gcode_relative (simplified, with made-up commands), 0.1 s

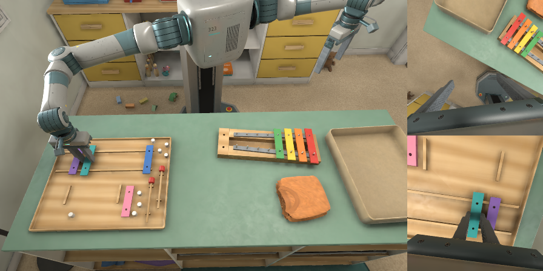R 327 -714 808, 0 1 -100, -39 -92 -1, 29. L 431 332 1027, 0 0 -100, 24 -97 0, 128. Base. Camera 960 -454 1658, -53 22 -82, 40 92 -1

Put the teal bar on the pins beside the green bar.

T1 G91 G1 X2.2 Y3.8 Z16.6 A0.0 B0.0 C0.0 S21.3
